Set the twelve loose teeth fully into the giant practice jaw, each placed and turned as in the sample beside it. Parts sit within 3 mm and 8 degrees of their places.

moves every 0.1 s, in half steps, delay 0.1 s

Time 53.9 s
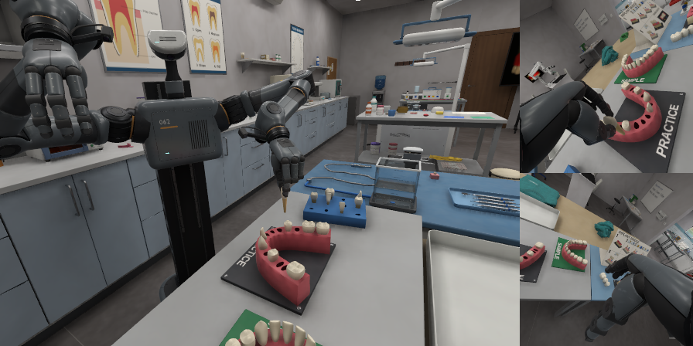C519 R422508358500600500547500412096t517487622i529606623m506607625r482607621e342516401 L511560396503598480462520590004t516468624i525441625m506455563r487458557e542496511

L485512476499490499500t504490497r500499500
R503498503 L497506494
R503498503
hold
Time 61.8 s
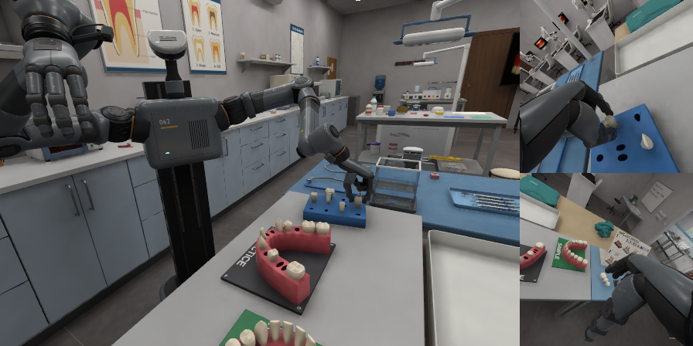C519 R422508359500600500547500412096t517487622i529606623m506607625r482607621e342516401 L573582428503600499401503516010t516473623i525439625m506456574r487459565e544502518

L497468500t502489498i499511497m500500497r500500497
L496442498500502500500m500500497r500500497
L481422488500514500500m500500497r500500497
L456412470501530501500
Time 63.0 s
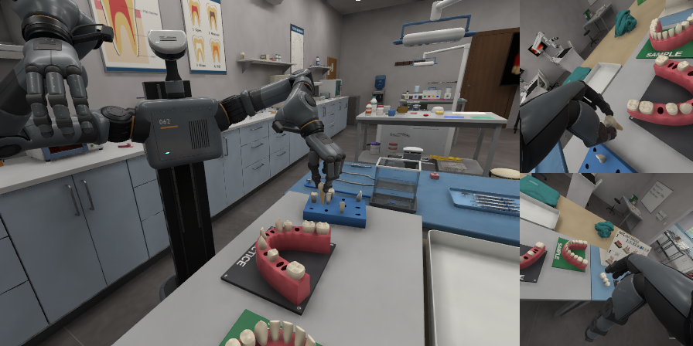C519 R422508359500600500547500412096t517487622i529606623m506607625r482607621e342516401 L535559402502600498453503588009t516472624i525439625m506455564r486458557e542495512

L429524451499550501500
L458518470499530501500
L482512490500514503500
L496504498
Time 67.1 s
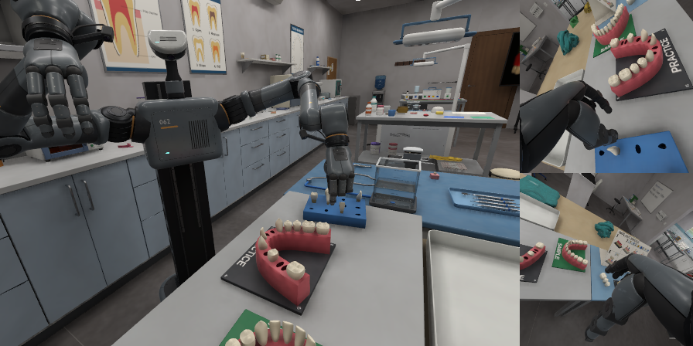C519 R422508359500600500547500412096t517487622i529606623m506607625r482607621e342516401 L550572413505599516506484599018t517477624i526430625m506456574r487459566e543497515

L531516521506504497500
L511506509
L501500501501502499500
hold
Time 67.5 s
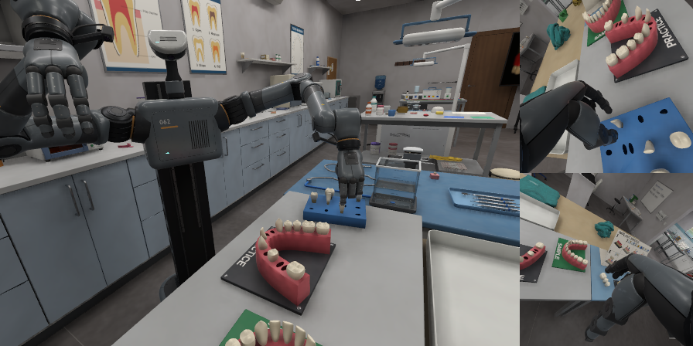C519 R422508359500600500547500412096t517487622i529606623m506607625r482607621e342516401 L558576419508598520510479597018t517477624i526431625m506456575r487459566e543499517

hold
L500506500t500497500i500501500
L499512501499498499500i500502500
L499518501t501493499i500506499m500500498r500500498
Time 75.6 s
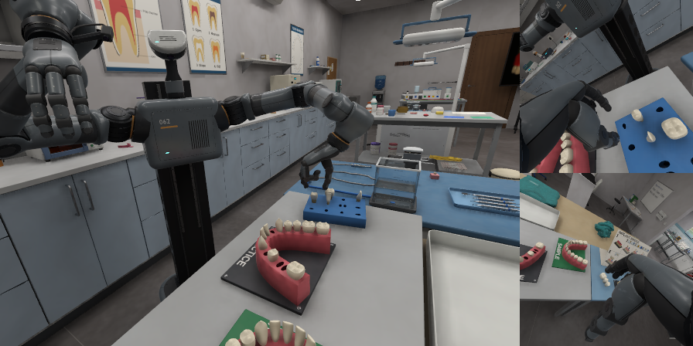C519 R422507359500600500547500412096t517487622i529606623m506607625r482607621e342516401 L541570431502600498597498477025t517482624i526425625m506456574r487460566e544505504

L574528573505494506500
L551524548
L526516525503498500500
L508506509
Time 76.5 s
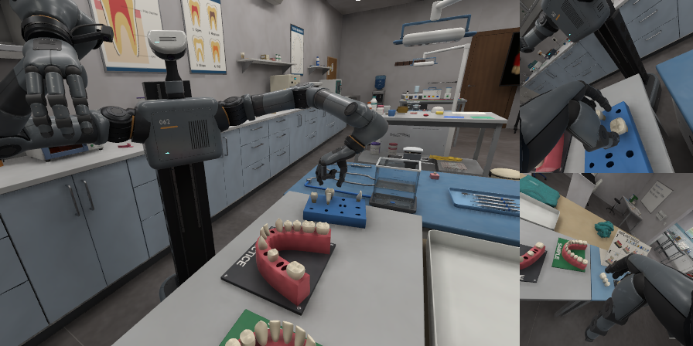C519 R422508359500600500547500412096t517487622i529606623m506607625r482607621e342516401 L555575445498600502598502480025t517482624i526425625m506456575r487460566e545507513

L499512501
L499518501
L500522500
L500522500
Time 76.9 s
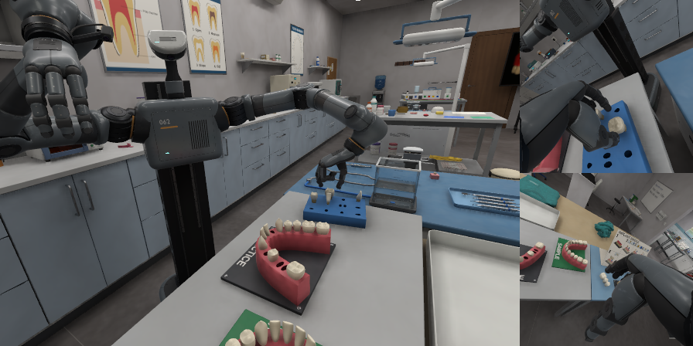C519 R422508359500600500547500412096t517487622i529606623m506607625r482607621e342516401 L555578446498600502598502480025t517482624i526425625m506456575r487460566e545508513

L500520500
L500514500
L500510500
L500506500
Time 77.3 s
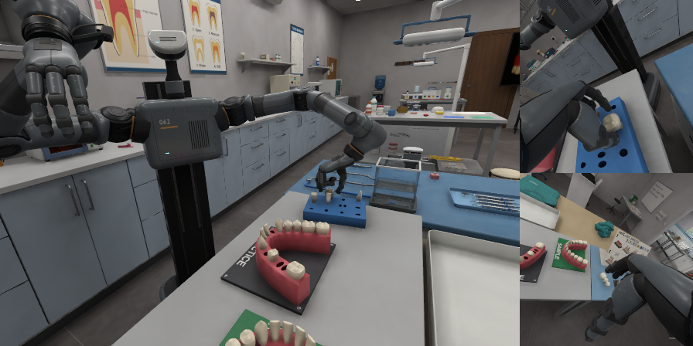C519 R422508359500600500547500412096t517487622i529606623m506607625r482607621e342516401 L555582445498600502598502480025t517482624i526425625m506456575r487460566e545510512

L500504500
hold
hold
hold
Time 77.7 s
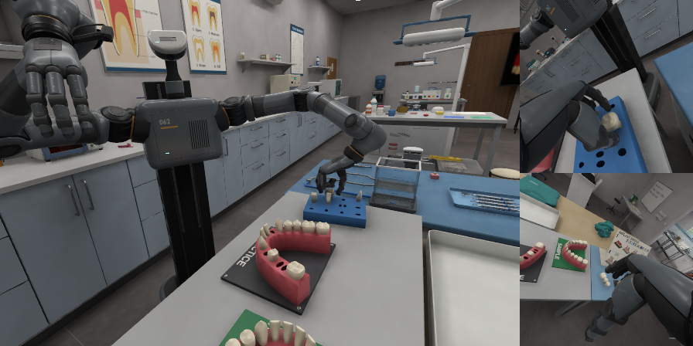C519 R422508359500600500547500412096t517487622i529606623m506607625r482607621e342516401 L555583445498600502598502480025t517482624i526425625m506456575r487460566e545510512

Lt500495500i500505500
hold
Lt500495500i500505500
Lt500496500i500505500
Lt500496500i500504500
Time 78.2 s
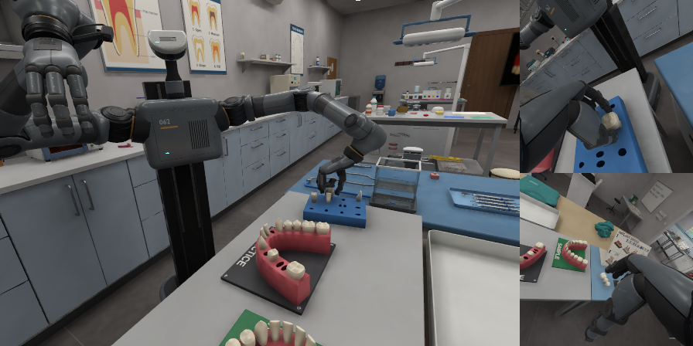C519 R422508359500600500547500412096t517487622i529606623m506607625r482607621e342516401 L555583445498600502598502480018t517477624i526430625m506456575r487460566e545510512

Lt500496500i500505500
Lt500498499i500502499
Lt501494498i500506498m500500498r500500498
Lt501490498i499509497m500500497r500500497
Lm500500497
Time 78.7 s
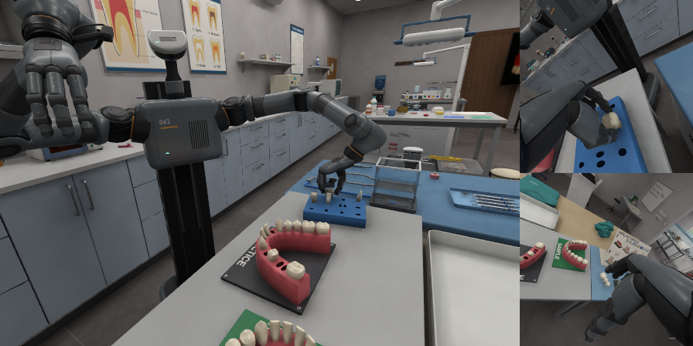C519 R422508359500600500547500412096t517487622i529606623m506607625r482607621e342516401 L555583445498600502598502480015t517476623i525433625m506456574r487460566e545510512

L500494500i499509498m500500497r500500497
L499486501i499510498m500500497r500500497
L499464499t502491498m500500497
L496436493500498500500m500500497r500500497e497476503
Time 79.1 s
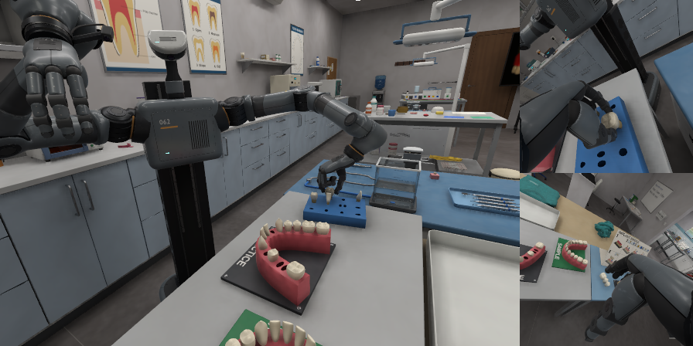C519 R422508359500600500547500412096t517487622i529606623m506607625r482607621e342516401 L555582445498600502598502480014t516475623i525433625m506456570r487460562e545510512

L484416474500492500500e494470497
L466412447500480500500t502490498m500500497r500499497e495474483
L452428417500470500500e493482466
L439458395500462500500e493492449
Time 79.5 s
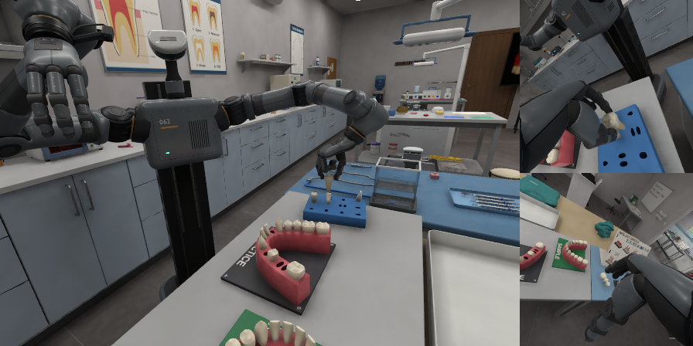C519 R422507359500600500547500412096t517487622i529606623m506607625r482607621e342516401 L551565439499600501599502488014t516475623i525433625m506456567r487459559e544504511

L434482383501458501500m500499498r500499499e489498442
L433494379499458501500e486500439
L431500381499458501500e482500437
L429500380497456500500
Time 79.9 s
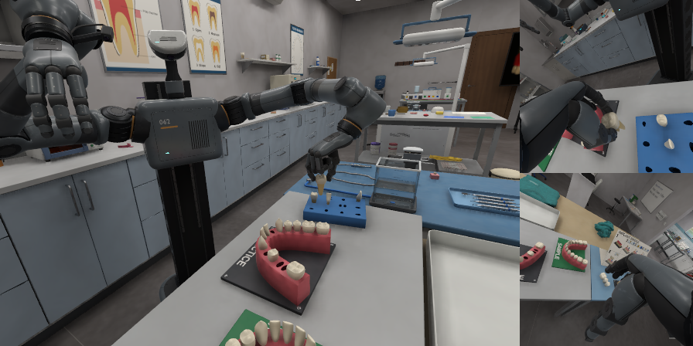C519 R422508359500600500547500412096t517487622i529606623m506607625r482607621e342516401 L538560415498600502599502517014t516475623i525433625m506455564r487458557e542503499

L430502382499456499500
L431502381497458500500
L431502381497458500500e460496428
L430504379497456500500e450492424
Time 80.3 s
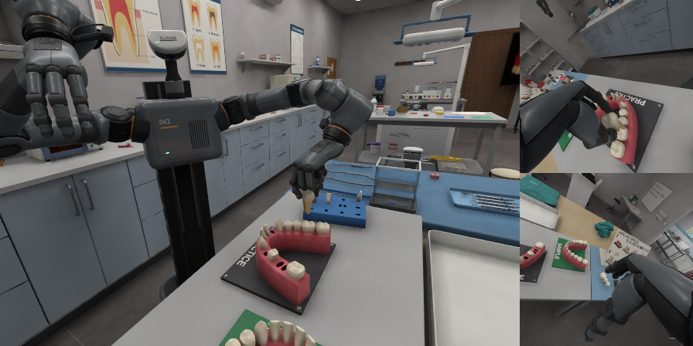C519 R422507359500600500547500412096t517487622i529606623m506607625r482607621e342516401 L523560389498600501588502547014t516475623i525433625m506455564r487458557e537504483

L435510385499458499500e444500426
L438522393499462499500e440510427
L453524418497470500500e449510443
L472520450497482500500
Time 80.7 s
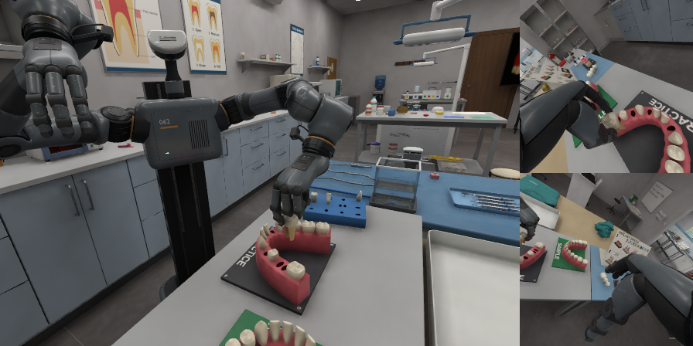C519 R422508359500600500547500412096t517487622i529606623m506607625r482607621e342516401 L509562364498600501570501572014t516475623i525433625m506455564r487458557e524504466

L491512476496490498500
R503498503
L503502503
hold
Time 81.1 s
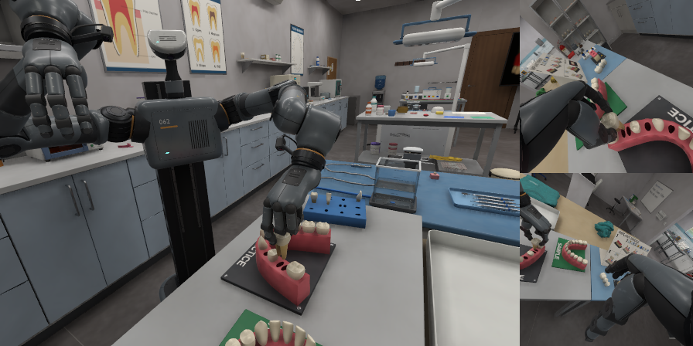C519 R422508359500600500547500412096t517487622i529606623m506607625r482607621e342516401 L505564356498600499563502578014t516475623i525433625m506455564r487458557e520505462

R497500500 L499500499
Lt503490498r500499499
hold
L499504501
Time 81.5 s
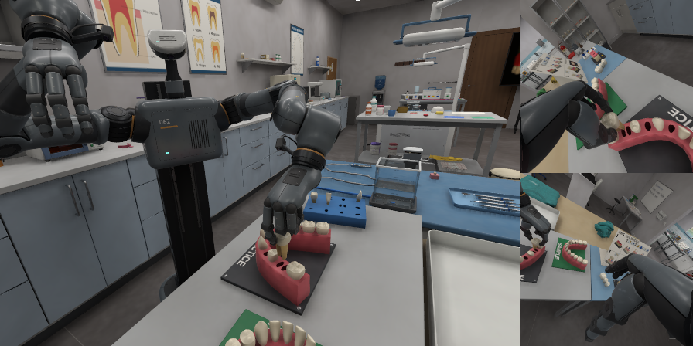C519 R422508359500600500547500412096t517487622i529606623m506607625r482607621e342516401 L505565356498600499563502578014t516475623i525433625m506455564r486458557e520505462

L499510501500498500500
L500516500
L500522500501498501500
L499526499
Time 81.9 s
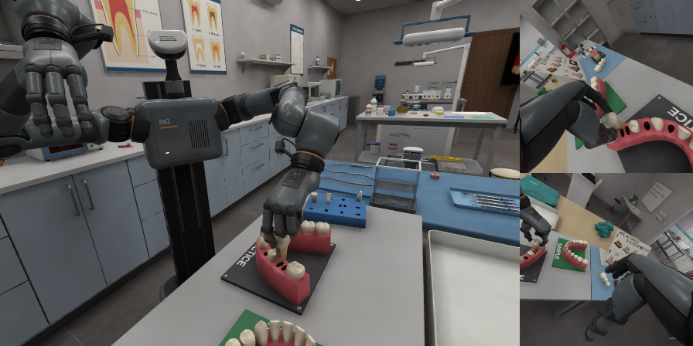C519 R422507359500600500547500412096t517487622i529606623m506607625r482607621e342516401 L505566357498600499562502578015t517475623i525433625m506455564r486457556e520506462

L500528500
L500528500
L499526501
L500524500
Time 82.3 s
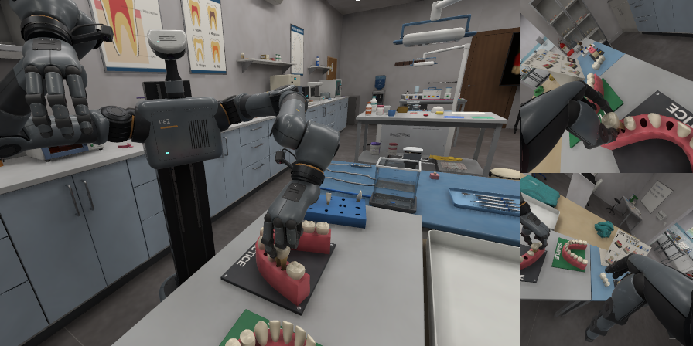C519 R422508359500600500547500412096t517487622i529606623m506607625r482607621e342516401 L505573356497600499562502579015t517475623i525433625m506455564r486457556e520509461

R500500500 L501522501
L500518500
L500514500
L499510501
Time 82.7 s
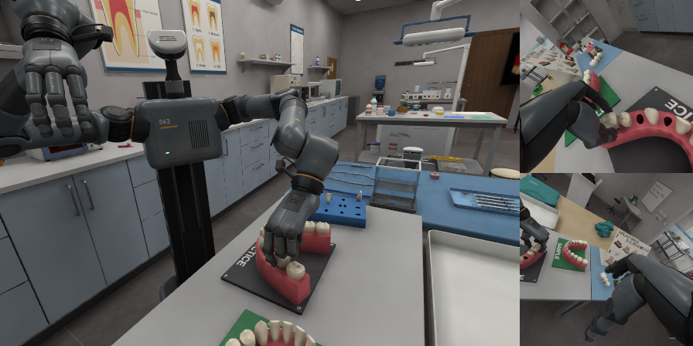C519 R422508359500600500547500412096t517487622i529606623m506607625r482607621e342516401 L505578356497600499561502579015t517475623i525434625m506455564r486457556e520512461

L499508501
hold
L497504500
Le497496500
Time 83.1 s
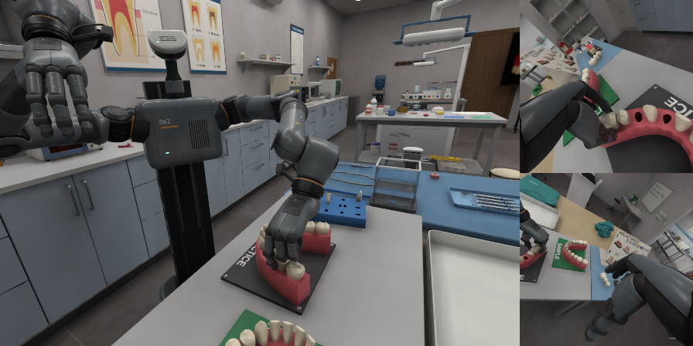C519 R422508359500600500547500412096t517487622i529606623m506607625r482607621e342516401 L505579357498600499562502579015t517475623i525434625m506455564r486457556e520513461

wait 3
Lt501495499i499505499
L497502500t500499500i500501500
L497500500t500501500i500499500
L499498501t500501500i500498500
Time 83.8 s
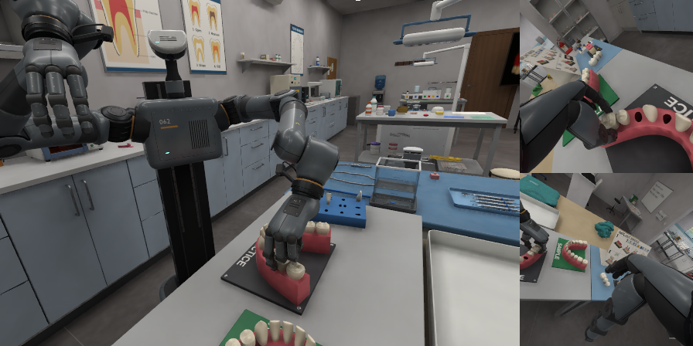C519 R422508359500600500547500412096t517487622i529606623m506607625r482607621e342516401 L505580356498600499561502579016t516476623i525434625m506455564r486457556e520512461

L501492501t501502500i500497500
L504482504499498501500t501502500i500497500
L516462523497494503500t501504500i501495500m500501504r500502504
L531450548497490503500t500502500m500501507r500503506e549450558
